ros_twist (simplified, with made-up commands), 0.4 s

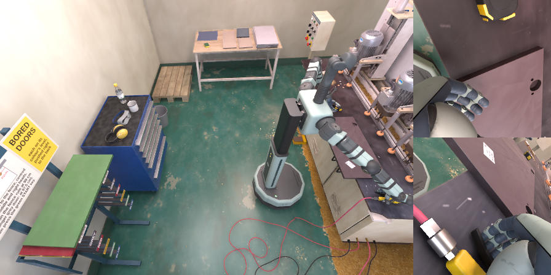R 455 -490 16, 0 0 -100, 10 100 0, 50, tips 13 9 104, 16 74 105, 3 68 105, -11 66 102. L 446 289 124, 50 -86 -5, 2 -4 100, 43, tips 12 -12 105, 18 -68 105, 3 -68 105, -11 -68 103. Base. Camera -651 -1058 1452, -4 64 -77, 100 -3 -8

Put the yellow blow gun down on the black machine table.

right_twist: {linear: {x: 0.004, y: 0.005, z: 0.061}, angular: {x: 0.01, y: 0.02, z: -0.02}}
right_gripper: {position: 0.067}
right_thumb: {thumb_x: 0.003, thumb_y: -0.021, thumb_z: 0.001}
right_index: {index_x: 0.002, index_y: 0.018, index_z: 0.000}
right_middle: {middle_x: 0.001, middle_y: 0.014, middle_z: 0.000}
right_ring: {ring_x: 0.000, ring_y: 0.019, ring_z: 0.000}
left_twist: {linear: {x: 0.007, y: -0.007, z: -0.003}, angular: {x: -0.02, y: -0.02, z: 0.17}}
left_gripper: {position: 0.036}
left_thumb: {thumb_x: 0.001, thumb_y: -0.002, thumb_z: -0.001}
left_index: {index_x: 0.000, index_y: 0.008, index_z: 0.000}
left_middle: {middle_x: 0.000, middle_y: 0.006, middle_z: 0.000}
left_ring: {ring_x: 0.000, ring_y: 0.005, ring_z: 0.000}
cmd_vel: {linear: {x: 0.000, y: 0.000}, angular: {z: 0.000}}
